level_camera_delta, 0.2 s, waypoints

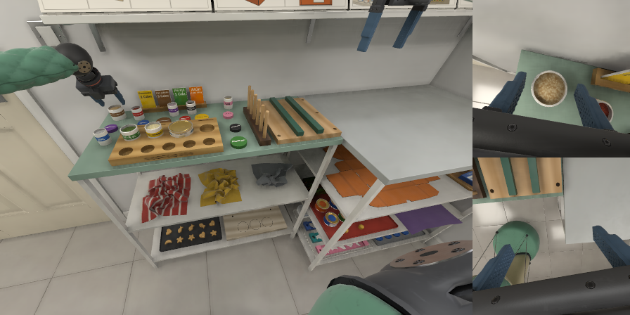R 359 89 517, 0 100 0, 94 0 34, 110. L -505 324 700, -10 86 49, 98 0 20, 68. Base. Camera 398, 0 67 74, 100 0 0

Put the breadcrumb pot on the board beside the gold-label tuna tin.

R500500500 L500512501 B500500500
